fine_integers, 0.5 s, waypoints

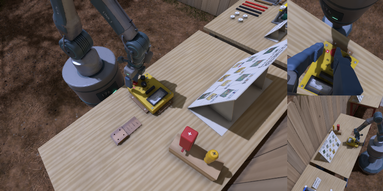R 320 125 80, -23 -10 -97, -30 95 -3, 34. Base. Camera 791 -85 697, -49 25 -84, 62 78 -13
32022,12487,8011,4353,-28579,974,3378,0,0,0

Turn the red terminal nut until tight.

31017,10854,7426,4202,-27797,1961,3377,10,1,-4
